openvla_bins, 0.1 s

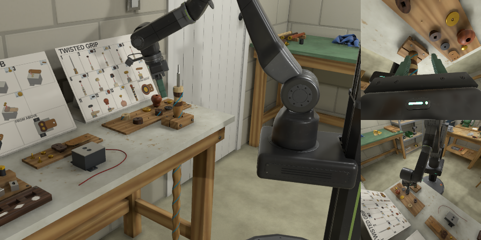R -67 -106 1542, 24 88 40, -17 -37 91, 51. Base. Camera 600, 2 -93 -37

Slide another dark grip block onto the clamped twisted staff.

124 136 141 126 123 140 118 128 128 128
